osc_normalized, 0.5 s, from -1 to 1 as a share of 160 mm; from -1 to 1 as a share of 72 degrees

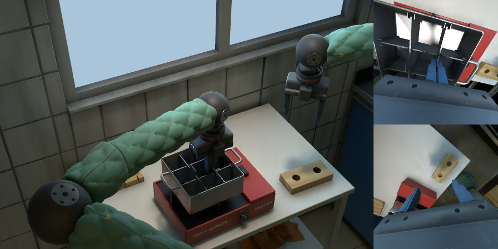R 705 -69 1063, 0 0 -100, -61 -79 0, 80. L 676 226 977, 0 0 -100, 14 -99 0, 2. Camera -254 630 1985, 72 -26 -64, -35 -94 -1

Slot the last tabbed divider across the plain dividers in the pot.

[0.000, 0.000, 0.000, 0.000, 0.000, 0.000, -0.45, 0.003, -0.003, -0.006, 0.000, 0.000, 0.000, 0.67]
